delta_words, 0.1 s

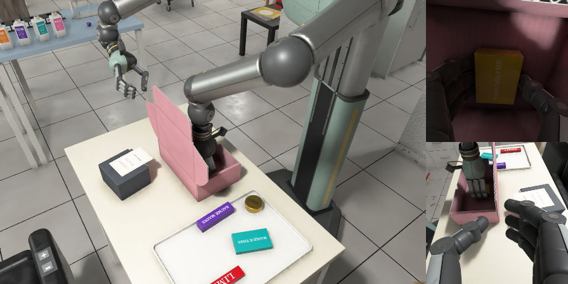R -250 585 934, 49 50 -71, -82 0 -57, 21, tips 0 -21 145, 23 19 146, 0 19 146, -23 19 146. L -34 779 756, 0 100 0, 57 0 -82, 55, tips 0 37 145, 23 -36 147, 0 -36 147, -23 -36 147. Base. Camera 805, 0 66 75, 100 0 0

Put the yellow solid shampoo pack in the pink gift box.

R right 0 open 1t500501500i500500501m500500501r500500501 L up 3 away 1 close 1t500497500i500503500m500503500r500503500 B500500500
